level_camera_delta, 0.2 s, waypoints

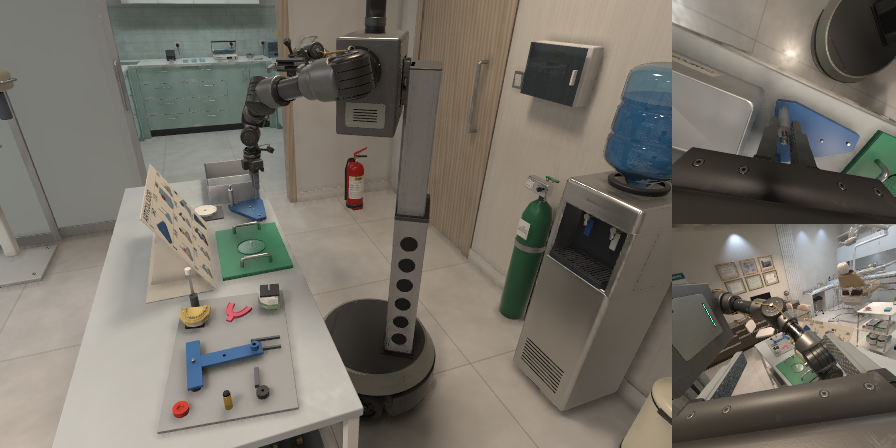R -203 235 1671, -20 7 -98, -98 2 20, 110. L -329 663 1530, 0 100 0, 49 0 -87, 16. Base. Camera 749, 0 48 88, 100 0 0

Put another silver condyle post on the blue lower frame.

R500499499 L501501500501499500512 B500500500
